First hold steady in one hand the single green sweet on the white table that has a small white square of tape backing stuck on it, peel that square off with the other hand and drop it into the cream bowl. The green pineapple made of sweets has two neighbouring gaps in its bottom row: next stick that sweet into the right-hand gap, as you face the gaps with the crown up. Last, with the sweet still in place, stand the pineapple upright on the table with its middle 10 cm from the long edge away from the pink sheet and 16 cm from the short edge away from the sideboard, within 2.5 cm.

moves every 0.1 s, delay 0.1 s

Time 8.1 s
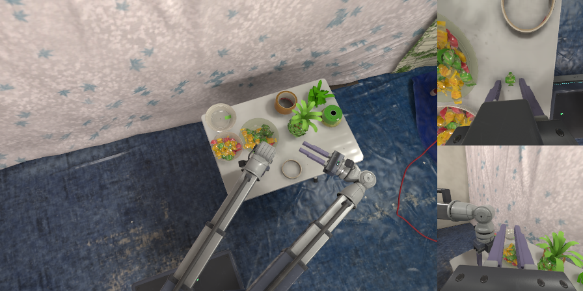C570 R576799358415500552552500585018e611799308 L543862352500600499532499405040e529799331

L500498499500500500494
hold
hold
L499499500
hold
L499499500500500500494
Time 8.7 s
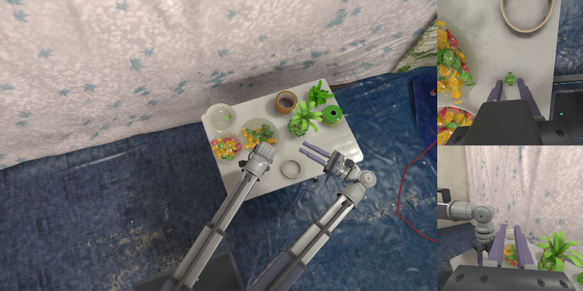C570 R576799358415500552552500585018e611799308 L543862352500600499532499405034e529799331

L500499500
L500499500500500500494
hold
L499499500500500500494
hold
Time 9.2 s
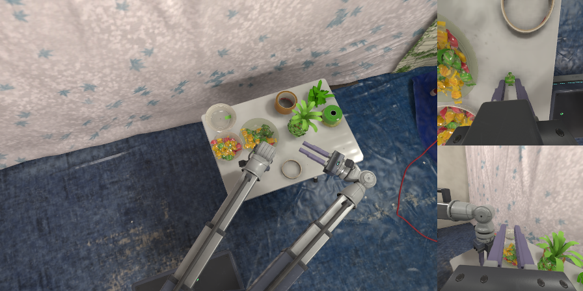C570 R576799358415500552552500585018e611799308 L543862352500600499532499405021e529799331

hold
hold
L500499500500500500494
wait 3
R499496500 L500497499
R499489500e501491501 L500490499e499491499
R499481500e501483501 L499481500e499483499
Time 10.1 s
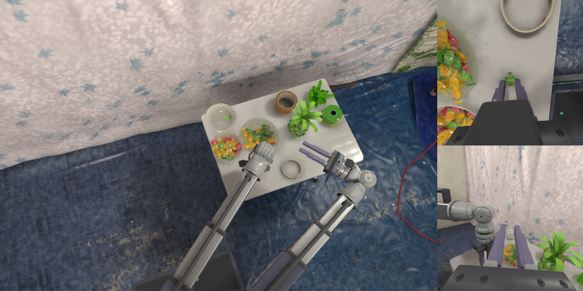C570 R576799358415500552552500585018e611799308 L543861352499600499532499405020e529799331

R499475500e501478501 L499475500e499478500
R499475500e501478501 L499475500e499478499
R500479500e501481501 L500479500e500481499
R500487499e501488501 L500487500e500488499
hold
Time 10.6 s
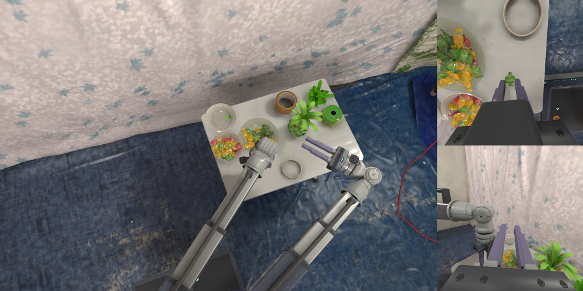C570 R576788358415500552552500585018e611788308 L543850352499600499532499405020e529788332

hold
hold
R499498500
hold
R496498499500499500500 L500498498498501496500
R492498497500498500500 L501498494495503491500
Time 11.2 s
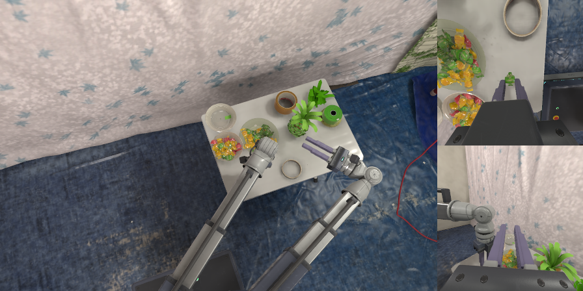C570 R576788358415500552552500585018e611787308 L543850352500600499532499405020e529787331

R485497495500497500500 L502494491491506484500
R480497493500496500500 L505488489488508476500
R476497492500495500500 L506479490488510470500
R476497491500495500500 L505470492490510467500
R477497490500495500500 L502463495493509466500
